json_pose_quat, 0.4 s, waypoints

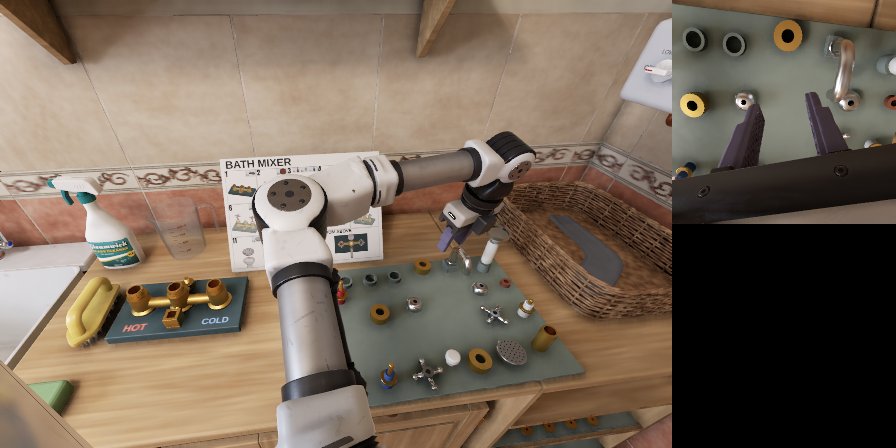R 799 45 1050, 12 18 -98, 83 -56 0, 40. Base. Head 28 37. Camera 247 41 1472, 70 37 -61, 47 -88 0
{"arm": {"position": [0.799, 0.045, 1.050], "rotation": [0.052, -0.879, -0.464, -0.096], "gripper": 0.040}, "base": [0.000, 0.000, 0.000], "head": [0.487, 0.651]}

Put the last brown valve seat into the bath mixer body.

{"arm": {"position": [0.880, -0.081, 1.034], "rotation": [0.063, -0.875, -0.464, -0.122]}, "head": [0.486, 0.651]}
